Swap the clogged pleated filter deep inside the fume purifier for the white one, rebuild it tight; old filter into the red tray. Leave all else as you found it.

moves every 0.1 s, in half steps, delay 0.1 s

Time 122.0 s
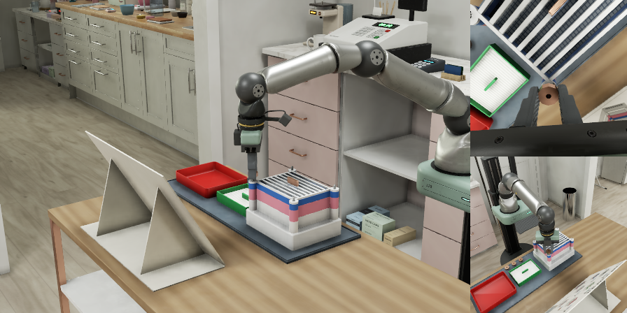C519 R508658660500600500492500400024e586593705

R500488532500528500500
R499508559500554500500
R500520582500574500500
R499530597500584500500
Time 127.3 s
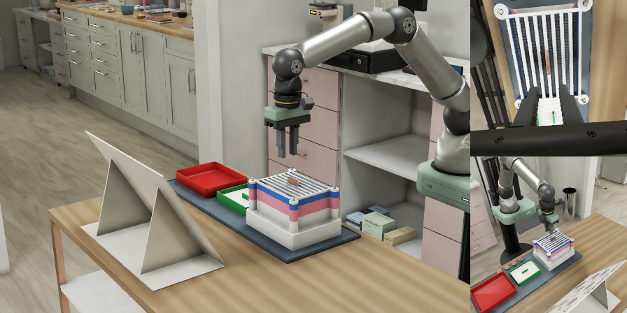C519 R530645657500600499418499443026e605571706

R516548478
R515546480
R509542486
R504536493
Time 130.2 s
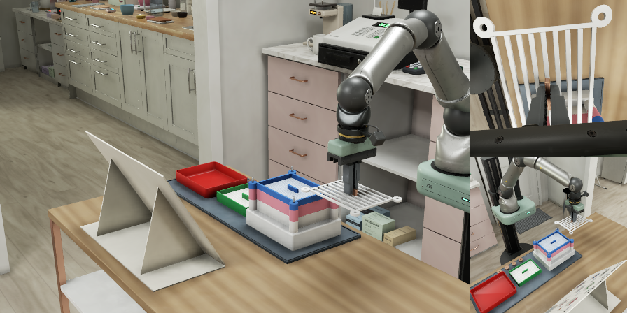C519 R566655615500600500418500443005e617571687

R568526424
R569530426
R567532426
R565536425
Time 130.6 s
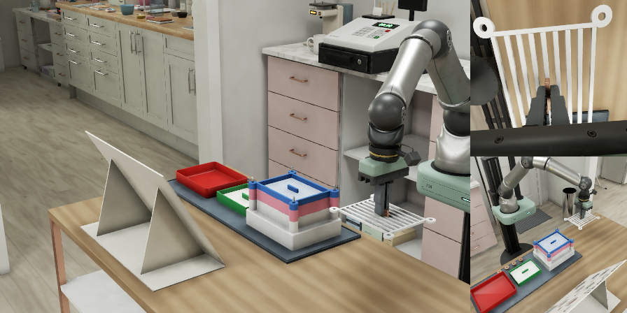C519 R582661599500600500418500443005e621576677

R565540427
R564546431
R561552432
R555560436
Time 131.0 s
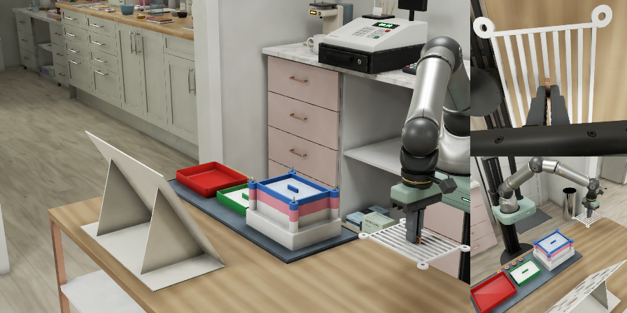C519 R596670583500600500418500443005e625585666

R551568443
R541574455
R527576469
R516564484
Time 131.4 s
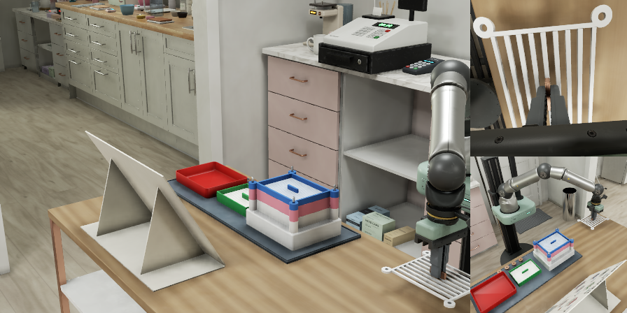C519 R606686571500600500418500443005e629597655

R506544494
R503524499
hold
hold
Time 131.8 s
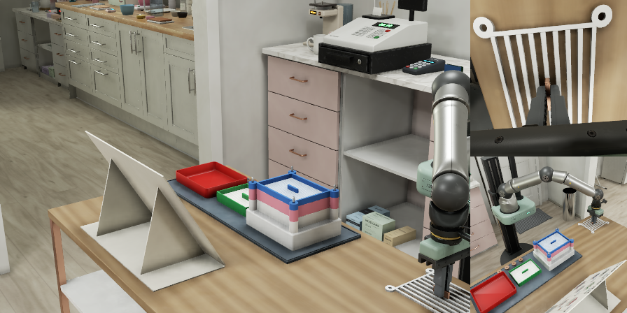C519 R607694570500600499418500443005e629603652

R500504500500500500521
hold
hold
hold
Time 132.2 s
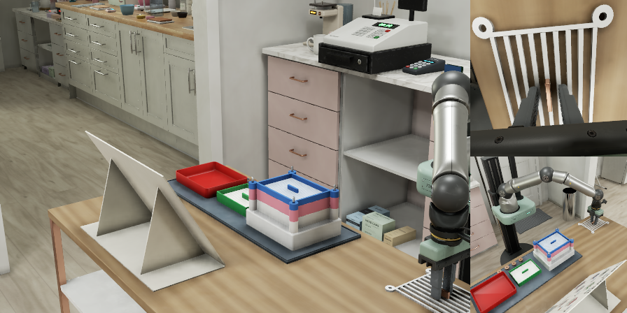C519 R607695570500600499418500443026e629604652

R500490500
R500472500
R492462510
R476464526
R459464545
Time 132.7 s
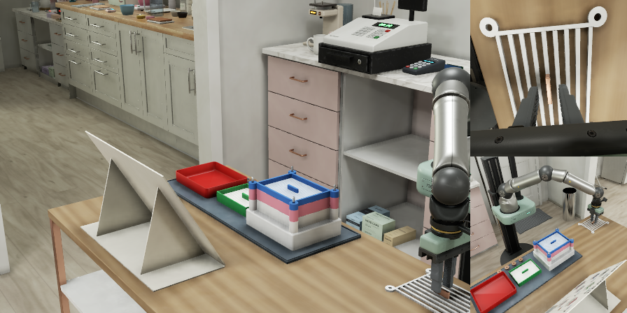C519 R607690571500600499418499443026e629601653

R443462563
R433460574
R429462577
R431462578
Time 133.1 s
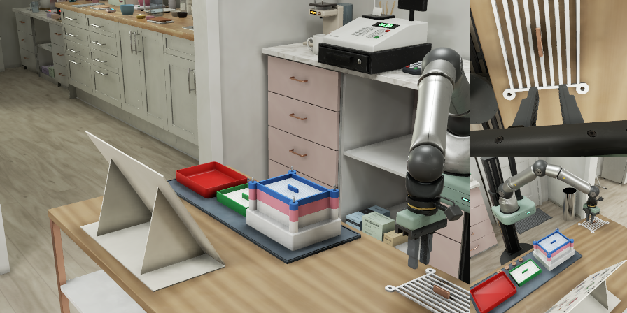C519 R595681583500600499418499443026e624589663

R431462580
R431464580
R429466577
R429466577
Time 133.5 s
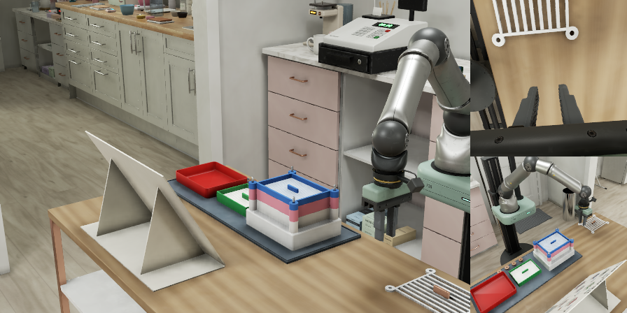C519 R580673601500600499418499443026e618580675

R429464579
R431464580
R429466577
R429466577
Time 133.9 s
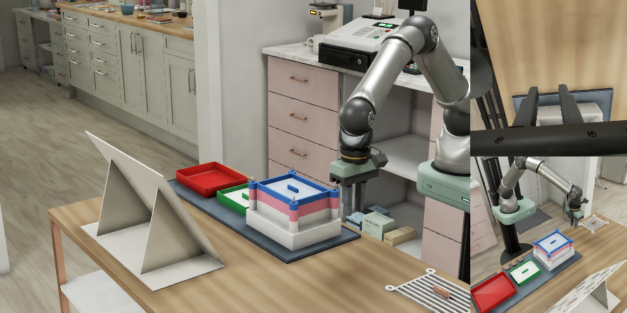C519 R564665618500600499418499443026e614574687

R429466579e488488536
R431466580
R431468578
R429468577
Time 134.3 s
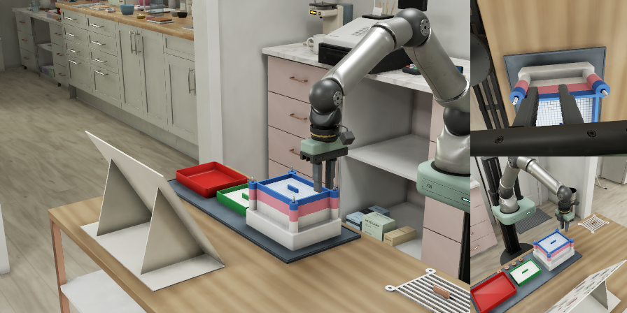C519 R549658636500600499418500443026e611571696

R429468577
R436470571
R449478557
R469486534
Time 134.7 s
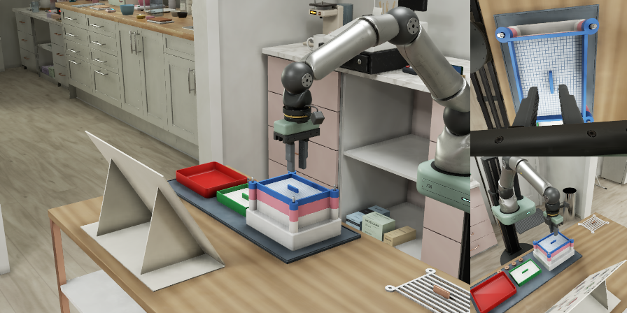C519 R534651653500600499418499443026e606571703

R487494514
hold
hold
R507518492
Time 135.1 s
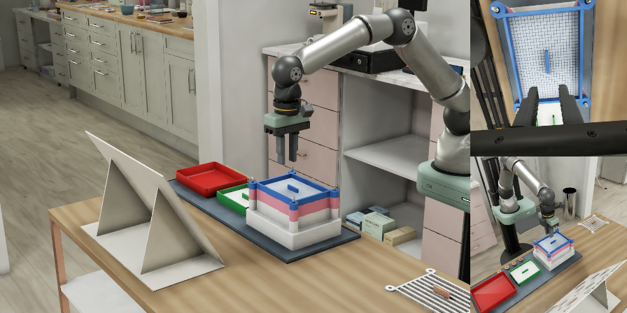C519 R530649657500600499418500443026e604572705

R513538481
R516546478
R515546480
R509542486
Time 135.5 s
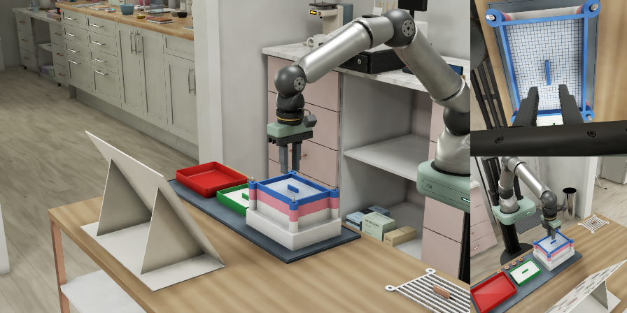C519 R532656654500600500418500443026e604573703

R503538492
R503532499
R502526501
R500516500
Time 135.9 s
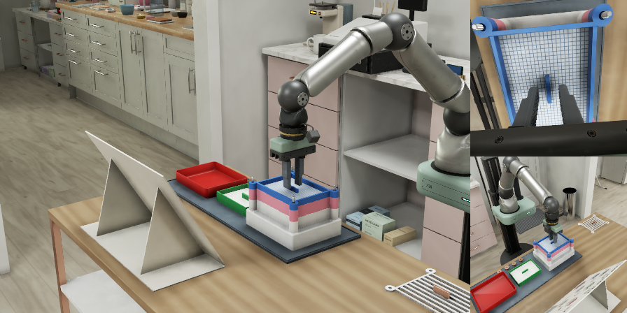C519 R533664652500600500418500443026e603575702

hold
hold
hold
R500500500500500500474
hold
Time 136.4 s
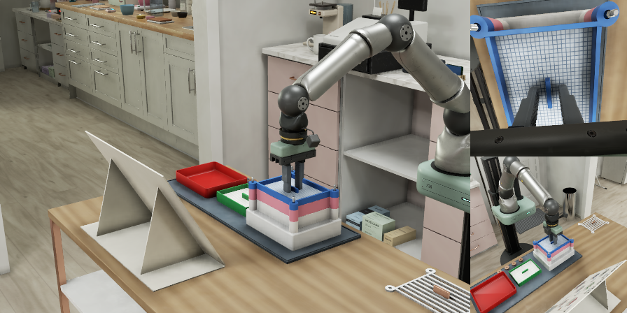C519 R533666652500600500418500443026e602575701

hold
hold
R500488500
R500468500
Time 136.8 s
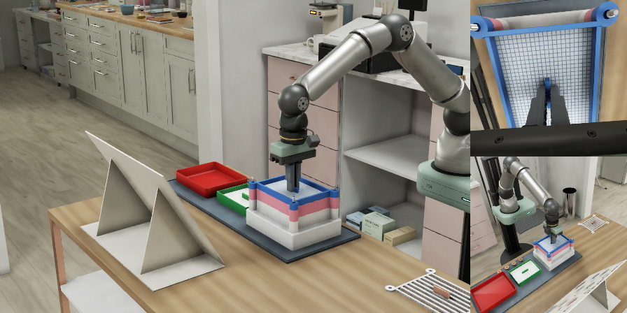C519 R533666652500600500418499443005e602575701

R500452500
R500444500
R504448495
R513458486
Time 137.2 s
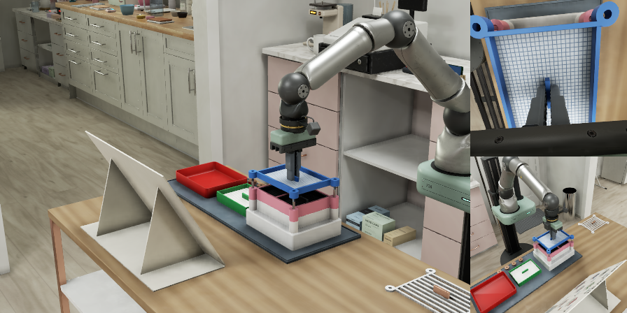C519 R533657652500600500418499443005e604573703

R533464471
R555464451
R570466437
R576474431
